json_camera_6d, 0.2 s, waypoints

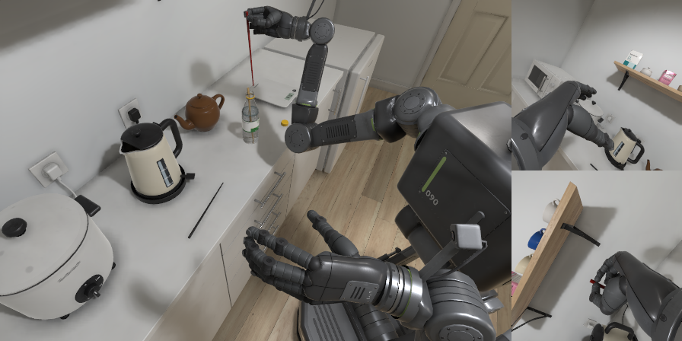R -31 -427 800, -92 22 -33, -39 -67 63, 0, tips 18 36 106, 19 53 108, 6 44 67, -10 41 60, -21 40 55. L 43 79 405, -59 -46 66, 78 -14 61, 96, tips 15 12 123, 21 -106 124, 4 -106 125, -13 -107 122, -28 -104 102. Camera 766, 1 -67 -74
{"right": {"position": [-0.031, -0.427, 0.800], "rotation": [0.077, -0.709, -0.701, -0.387, -0.670, 0.634], "gripper": 0.000, "thumb": [0.018, 0.036, 0.106], "index": [0.019, 0.053, 0.108], "middle": [0.006, 0.044, 0.067], "ring": [-0.010, 0.041, 0.060], "little": [-0.021, 0.040, 0.055]}, "left": {"position": [0.043, 0.079, 0.405], "rotation": [0.191, -0.876, -0.443, 0.783, -0.136, 0.607], "gripper": 0.096, "thumb": [0.015, 0.012, 0.123], "index": [0.021, -0.106, 0.124], "middle": [0.004, -0.106, 0.125], "ring": [-0.013, -0.107, 0.122], "little": [-0.028, -0.104, 0.102]}}

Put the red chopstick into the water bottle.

{"right": {"position": [-0.035, -0.417, 0.812], "rotation": [0.087, -0.705, -0.704, -0.387, -0.675, 0.628], "gripper": 0.000, "thumb": [0.019, 0.039, 0.105], "index": [0.020, 0.049, 0.106], "middle": [0.006, 0.044, 0.067], "ring": [-0.010, 0.042, 0.059], "little": [-0.021, 0.040, 0.054]}, "left": {"position": [0.043, 0.079, 0.405], "rotation": [0.192, -0.876, -0.443, 0.783, -0.136, 0.607], "gripper": 0.096, "thumb": [0.015, 0.012, 0.123], "index": [0.021, -0.106, 0.124], "middle": [0.004, -0.106, 0.125], "ring": [-0.013, -0.107, 0.122], "little": [-0.028, -0.104, 0.102]}}
